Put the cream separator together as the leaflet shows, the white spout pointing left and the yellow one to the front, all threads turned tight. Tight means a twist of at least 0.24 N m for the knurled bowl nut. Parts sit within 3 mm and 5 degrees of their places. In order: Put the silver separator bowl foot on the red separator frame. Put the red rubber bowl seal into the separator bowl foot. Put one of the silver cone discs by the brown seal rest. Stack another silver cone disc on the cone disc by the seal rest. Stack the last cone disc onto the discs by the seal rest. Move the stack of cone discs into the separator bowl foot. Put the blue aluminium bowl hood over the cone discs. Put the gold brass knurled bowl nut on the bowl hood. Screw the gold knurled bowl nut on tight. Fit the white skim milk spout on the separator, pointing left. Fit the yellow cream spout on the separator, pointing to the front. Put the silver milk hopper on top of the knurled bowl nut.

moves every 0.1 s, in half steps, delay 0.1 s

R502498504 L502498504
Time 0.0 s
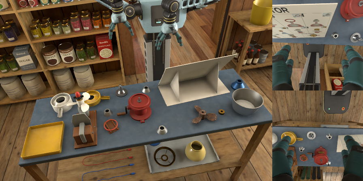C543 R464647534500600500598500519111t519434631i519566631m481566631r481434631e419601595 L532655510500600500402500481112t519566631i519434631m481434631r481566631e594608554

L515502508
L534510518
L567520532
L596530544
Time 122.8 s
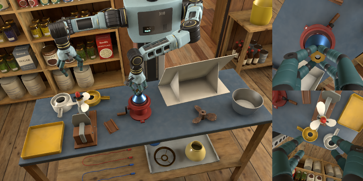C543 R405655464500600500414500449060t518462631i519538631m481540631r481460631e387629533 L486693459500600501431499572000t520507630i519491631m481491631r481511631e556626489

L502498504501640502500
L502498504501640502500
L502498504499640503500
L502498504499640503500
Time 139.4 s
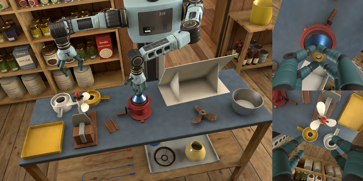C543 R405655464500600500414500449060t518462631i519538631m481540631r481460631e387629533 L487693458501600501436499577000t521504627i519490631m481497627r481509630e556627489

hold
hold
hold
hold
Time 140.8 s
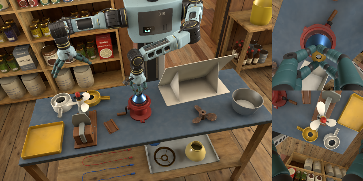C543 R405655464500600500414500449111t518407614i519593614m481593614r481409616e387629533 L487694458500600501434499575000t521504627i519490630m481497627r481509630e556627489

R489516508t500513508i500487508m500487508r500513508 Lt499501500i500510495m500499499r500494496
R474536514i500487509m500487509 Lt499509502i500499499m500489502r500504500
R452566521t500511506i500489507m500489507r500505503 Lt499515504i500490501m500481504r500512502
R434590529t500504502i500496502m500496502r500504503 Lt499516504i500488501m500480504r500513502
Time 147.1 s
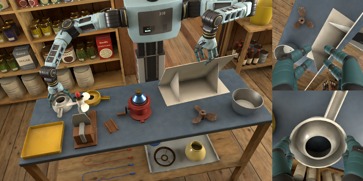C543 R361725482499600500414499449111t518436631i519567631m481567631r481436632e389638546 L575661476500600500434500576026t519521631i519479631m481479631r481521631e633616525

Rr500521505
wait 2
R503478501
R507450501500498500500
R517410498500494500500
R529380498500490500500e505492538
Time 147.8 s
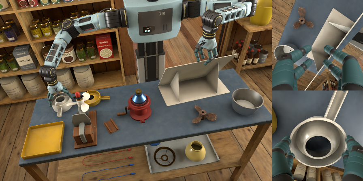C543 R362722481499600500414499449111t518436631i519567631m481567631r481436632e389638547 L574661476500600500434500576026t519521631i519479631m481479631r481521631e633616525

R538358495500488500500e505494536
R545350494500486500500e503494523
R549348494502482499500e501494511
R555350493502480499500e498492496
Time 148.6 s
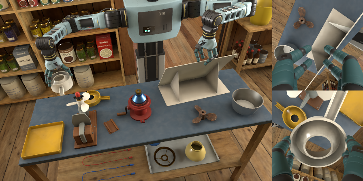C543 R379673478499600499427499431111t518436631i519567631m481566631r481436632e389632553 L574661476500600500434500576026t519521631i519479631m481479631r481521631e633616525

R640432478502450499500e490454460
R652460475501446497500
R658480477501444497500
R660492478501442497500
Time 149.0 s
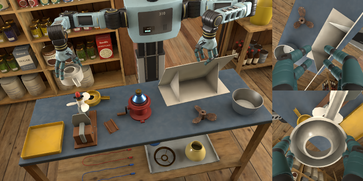C543 R399662474498600500446499416111t519436631i519567631m481566631r481436632e388626548 L575661476500600500434500576026t519521631i519479631m481479631r481521631e633616525

R660502478501442497500
R660510476501444497500
R660520476501444497500
R658528477501444497500
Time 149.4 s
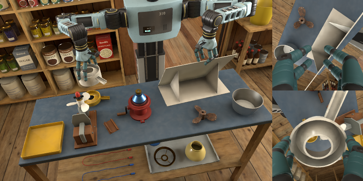C543 R425663470498600500477500403111t519436631i519567631m481566631r481436632e387624533 L575661476500600500434500576026t519521631i519479631m481479631r481521631e633616525

R658534477500444496500
R658536477500444496500e552496368 Le500500500
R659536479500444496500e567496367
R654534479499444498500e581494371
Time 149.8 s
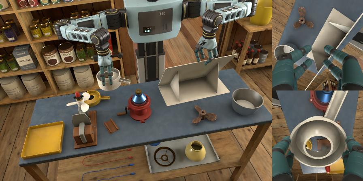C543 R452668465499600501509501400111t519436631i519567631m481566631r481436632e393624511 L575661476500600500434500576026t519521631i519479631m481479631r481521631e633616525

R646532481499446498500
R634528483498452496500
R606522487498462496500
R578516493498472496500
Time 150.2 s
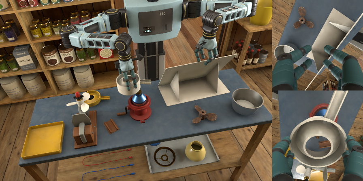C543 R476674460499600501539501408111t519436631i519567631m481566631r481436632e407624491 L575661476500600500434500576026t519521631i519479631m481479631r481521631e633616525

R544510497499484498500
R521504500
hold
R501498502
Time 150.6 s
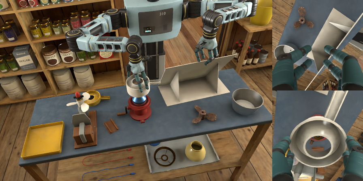C543 R486676459499600500551501414111t519436631i519567631m481566631r481436632e414624484 L575661476500600500435500576026t519521631i519479631m481479631r481521631e633616525

R501498502499500498500
hold
R499504503
R495516503498498501500
R495534503496498502500
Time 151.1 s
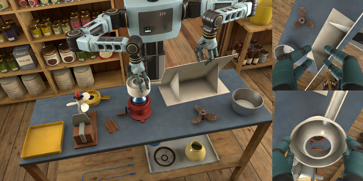C543 R486677459500600500551500414111t518436631i519567631m481566631r481436632e414625484 L575661476500600500434500576026t519521631i519479631m481479631r481521631e633616525

R495556503
R497570504t499517504i501476506m501477506r501520505
R499578503
R499572503
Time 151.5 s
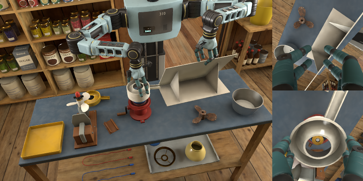C543 R486687459499600499551499414111t518436631i519567631m481567631r481436632e414628484 L575661476500600500434500576026t519521631i519479631m481479631r481521631e633616525

R499560503
R499546503
R499534503
R499524503e504504498
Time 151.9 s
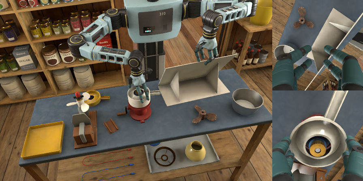C543 R486698459499600499551499414111t518436631i519567631m481567631r481436632e415633484 L575661476500600500434500576026t519521631i519479631m481479631r481521631e633616525

hold
hold
hold
hold
R499498503
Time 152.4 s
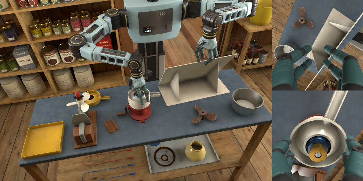C543 R486700459499600499551499414111t518436631i519567631m481567631r481436632e415633484 L575661476500600500434500576026t519521631i519479631m481479631r481521631e633616525

hold
R497498504
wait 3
R498500501t500513503i501482505m501483505r501514504
Rt500504501i500494502m500494502r500505501
Rt500499500i500501499m500501499r500499499
Rt500497499i500503498m500503498r500497498
R499498503t500495498i500505497m500505497r500495497
R499494503t500486492i500513492m500512492r500486492
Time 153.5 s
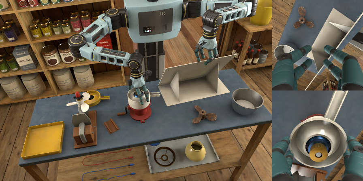C543 R486700459499600499551499414111t518434630i519569629m481569629r481434631e414633484 L575661476500600500434500576026t519521631i519479631m481479631r481521631e633616525

R499474503i500510494m500510494r500488494
R499450503t500492495i500506496m500506496r500492495
R489416501500504500500i500501499r500497498
R471396502500512500500
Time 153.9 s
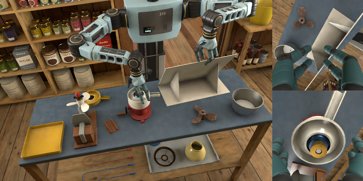C543 R485695459499600498551499414111t518421623i519579623m481578624r481423624e413630485 L575661476500600500434500576026t519521631i519479631m481479631r481521631e633616525

R431408503500530500500
R390434506502546499500
R360460513502560499500
R347474523502566499500
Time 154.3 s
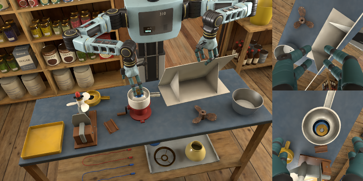C543 R476681459500600498539498408111t518422623i519578624m481578624r481422624e406626491 L575661476500600500434500576026t519521631i519479631m481479631r481521631e633616525

R345478533502570499500
R348480542503572501500
R351480552503572501500
R357482563503572501500
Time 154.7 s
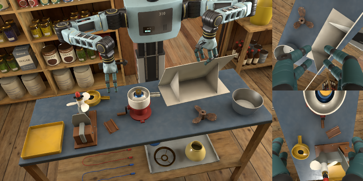C543 R450677464501600499500499400111t518422623i519578624m481578624r481422624e392625514 L575661476500600500434500576026t519521631i519479631m481479631r481521631e633616525

R361486574503572501500e477504657
R364496581501570502500e493508658
R376522586503566501500e508508652
R389550589504562503500e521504641
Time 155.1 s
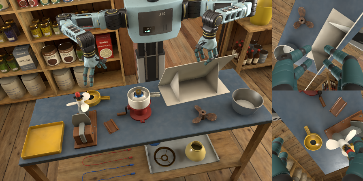C543 R427675475501600499459499409111t518422623i519578624m481578624r481422624e387625541 L575661476500600500434500576026t519521631i519479631m481479631r481521631e633616525

R406582584504554503500e527498619
R423606573502546504500e528496591 Le498500496
R450626551501530502500e516494546
R474640528501516502500e499496503
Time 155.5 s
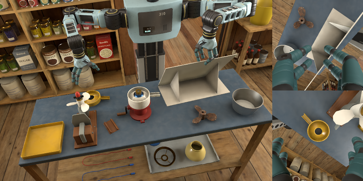C543 R410686489501600500432500427111t518422623i519578624m481578624r481422624e391626563 L575661476500600500434500576026t519521631i519479631m481479631r481521631e633616525

R491640509e487502466
R500630496e483508448 Le499504498
R502602492e483510448 Le500496500
R503574494498500501500
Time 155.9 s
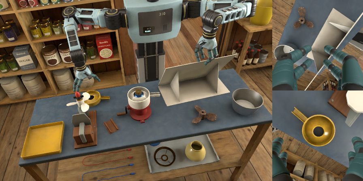C543 R406712491501600501427501432111t518422623i519578624m481578624r481422624e390626557 L575661476500600500434500576026t519521631i519479631m481479631r481521631e633617525

R503542496
hold
hold
hold
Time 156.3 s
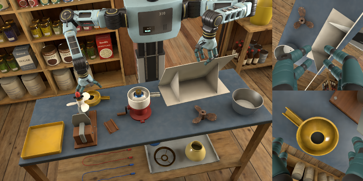C543 R407720490500600501427501432111t518422623i519578624m481578624r481422624e389627554 L575661476500600500435500576026t519521631i519479631m481479631r481521631e633616525

hold
hold
hold
R503498501
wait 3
R499516503
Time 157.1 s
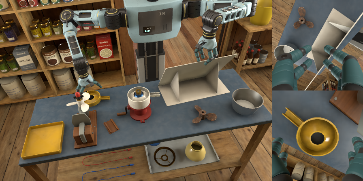C543 R407720490500600500427500432111t518422623i519578624m481578624r481422624e389627554 L575661476500600500434500576026t519521631i519479631m481479631r481521631e633616525

R499534503
R499548503
R501552502
R502544504
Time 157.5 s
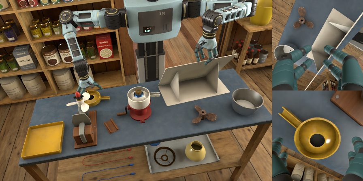C543 R407724490500600500427500432111t518422623i519578624m481578624r481422624e388627551 L575661476500600500434500576026t519521631i519479631m481479631r481521631e633616525

R500534504
R500518504e497494481
R501508502
hold
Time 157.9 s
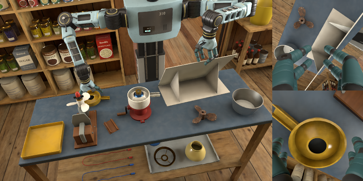C543 R406731490500600500427500432111t518422623i519578624m481578624r481422624e387627545 L575661476500600500434500576026t519521631i519479631m481479631r481521631e633616525

hold
hold
Rt500504503i500495504m500495504r500505504
hold
Ri500495504m500494504r500506504
